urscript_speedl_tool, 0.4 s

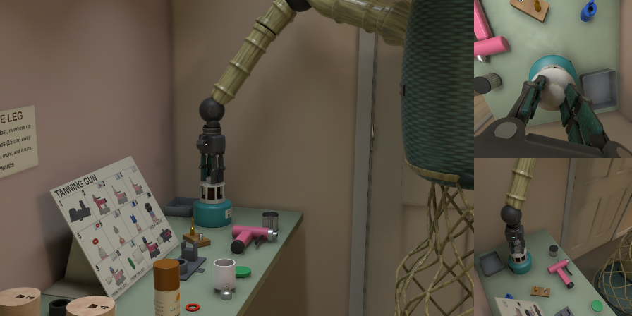R -87 493 2038, -1 100 0, -69 0 72, 39. Camera 658, 0 21 98, 100 0 0

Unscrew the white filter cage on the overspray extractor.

speedl(in_tool([0.005, 0.002, -0.029, 0.00, 0.00, 0.24]), a=5)
rq_move(134)
